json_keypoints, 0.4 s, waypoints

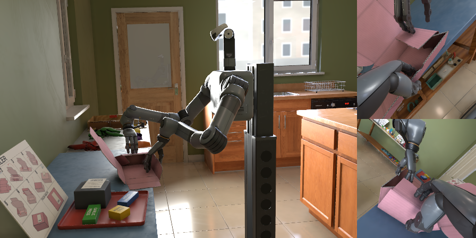R 563 -96 880, -2 28 -96, -11 95 28, 63, tips 16 8 123, 27 87 124, 6 87 124, -16 85 121. L 431 53 832, -23 4 -97, -96 16 23, 36, tips 25 -56 116, 29 -107 123, 6 -111 123, -18 -107 121. Base. Camera 486 1763 1351, -9 -98 -16, -99 10 -4
{"right": {"points": [565.8, -129.3, 995.4, 567.9, -135.2, 868.7, 558.4, -56.4, 891.8], "thumb": [16.5, 7.9, 123.5], "index": [27.2, 86.5, 124.3], "middle": [5.6, 87.5, 123.8], "ring": [-16.0, 85.1, 120.8]}, "left": {"points": [458.5, 48.0, 948.6, 404.3, 57.7, 838.4, 458.4, 48.8, 825.4], "thumb": [25.2, -56.0, 116.3], "index": [29.1, -106.5, 123.3], "middle": [5.6, -110.9, 123.1], "ring": [-18.0, -107.0, 120.8]}, "base": [0.0, 0.0, 0.000]}

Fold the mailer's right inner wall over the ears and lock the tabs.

{"right": {"points": [575.8, -121.6, 995.4, 576.6, -131.9, 869.5, 566.5, -55.9, 888.0], "thumb": [16.4, 8.0, 123.5], "index": [27.2, 83.5, 125.3], "middle": [5.6, 81.8, 125.3], "ring": [-15.6, 85.2, 120.7]}, "left": {"points": [461.7, 47.3, 935.1, 402.0, 57.5, 827.9, 453.7, 48.5, 812.3], "thumb": [25.4, -55.4, 116.1], "index": [29.4, -106.6, 122.8], "middle": [5.6, -108.3, 125.8], "ring": [-18.4, -106.4, 120.9]}, "base": [-0.2, 0.0, 0.000]}
